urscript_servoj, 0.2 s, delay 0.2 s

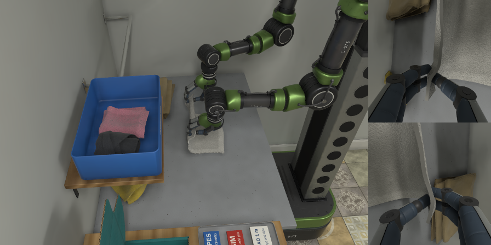R joints -24 4 90 2 -95 23, 535 -45 118, 62 3 -78, 79 1 62, 0, tips 0 -5 142, 12 8 145, -12 8 145. L joints 1 -1 94 14 -96 -11, 534 157 119, 59 -31 -75, -79 -1 -62, 0, tips 0 7 146, 12 -5 147, -12 -4 147. Torso joints 722. Base. Camera 574 1041 1001, -1 -73 -68, -100 4 -3
servoj([-0.4269, 0.0663, 1.5747, 0.0321, -1.6578, 0.4016]) # right
rq_move(255) # right
set_thumb([0.000, -0.005, 0.142]) # right
set_index([0.012, 0.008, 0.145]) # right
set_middle([-0.012, 0.008, 0.145]) # right
servoj([0.0140, -0.0160, 1.6444, 0.2448, -1.6816, -0.1903]) # left
rq_move(255) # left
set_thumb([0.000, 0.007, 0.146]) # left
set_index([0.012, -0.005, 0.147]) # left
set_middle([-0.012, -0.004, 0.147]) # left
set_torso([0.722])
set_base([0.000, 0.000, 0.0000])

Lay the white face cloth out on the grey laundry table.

servoj([-0.3713, 0.2439, 1.2226, 0.0563, -1.5533, 0.3418]) # right
set_thumb([0.000, 0.010, 0.134]) # right
set_index([0.012, -0.005, 0.138]) # right
set_middle([-0.012, -0.005, 0.139]) # right
servoj([0.0099, 0.1689, 1.2983, 0.2367, -1.5923, -0.2035]) # left
set_thumb([0.000, -0.020, 0.130]) # left
set_index([0.012, 0.016, 0.136]) # left
set_middle([-0.012, 0.016, 0.136]) # left
set_base([0.000, 0.000, -0.0002])
